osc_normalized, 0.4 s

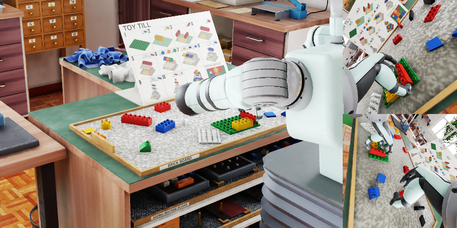R 443 -242 95, 1 1 -100, 71 70 1, 18, tips 13 18 90, 14 61 92, 5 37 63. L 431 -70 35, 0 1 -100, -100 0 0, 39, tips 13 -7 99, 13 -78 101, 5 -38 52. Camera -785 1135 723, 75 -55 -37, -59 -81 1

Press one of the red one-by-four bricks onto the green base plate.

[0.000, 0.000, 0.000, 0.000, 0.000, 0.000, 0.56, 0.000, 0.000, 0.000, 0.000, 0.000, 0.000, 0.000, 0.000, 0.000, 0.005, 0.011, -0.034, 0.014, -0.001, -0.007, 0.42, 0.000, 0.000, 0.000, 0.000, 0.000, 0.000, 0.000, 0.000, 0.000]
